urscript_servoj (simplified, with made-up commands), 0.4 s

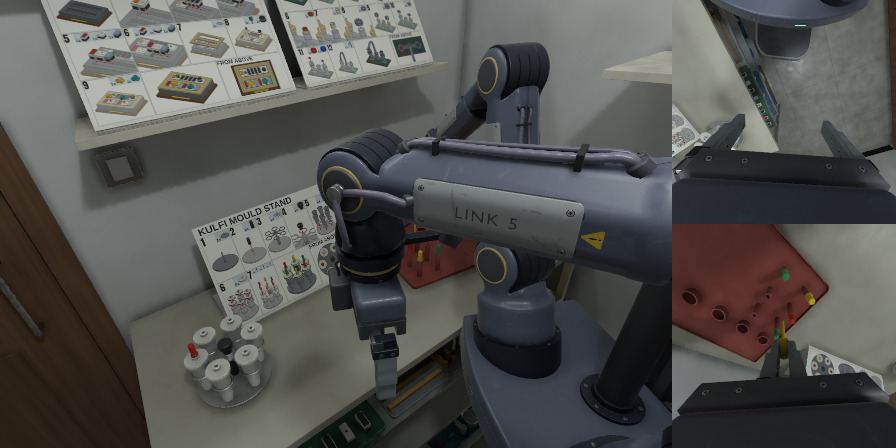R joints 70 -1 -16 111 15 43 -67, 134 -579 193, 22 -12 -97, 48 88 0, 11. L joints -41 20 0 85 -15 88 43, 376 24 376, 0 0 -100, 0 100 0, 110. Torso joints 587. Base. Camera 424 317 727, -5 -86 -51, -99 11 -9
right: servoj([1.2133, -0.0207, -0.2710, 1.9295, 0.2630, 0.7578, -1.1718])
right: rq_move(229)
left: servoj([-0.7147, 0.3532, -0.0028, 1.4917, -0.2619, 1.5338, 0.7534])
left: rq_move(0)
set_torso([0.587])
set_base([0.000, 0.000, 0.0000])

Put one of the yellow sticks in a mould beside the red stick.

right: servoj([0.9898, 0.0269, -0.0597, 1.8781, -0.0373, 0.7090, -0.5586])
right: rq_move(255)
set_base([0.000, 0.000, 0.0001])
